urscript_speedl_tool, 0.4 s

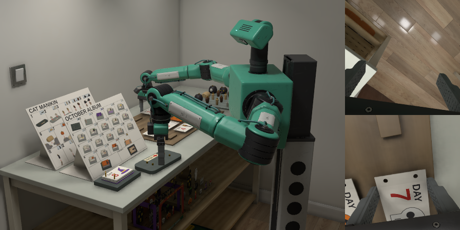R -149 843 2579, -1 100 -1, -86 -1 50, 73. L -39 624 1433, 0 100 0, 2 0 -100, 110. Base. Camera 876, 0 32 95, 100 0 0

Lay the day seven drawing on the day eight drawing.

speedl(in_tool([0.058, -0.050, -0.110, 0.00, 0.00, 0.00]), a=5) # right
rq_move(94) # right
speedl(in_tool([0.000, -0.001, 0.000, 0.00, 0.00, 0.00]), a=5) # left
rq_move(0) # left
set_base([0.000, 0.000, 0.000])
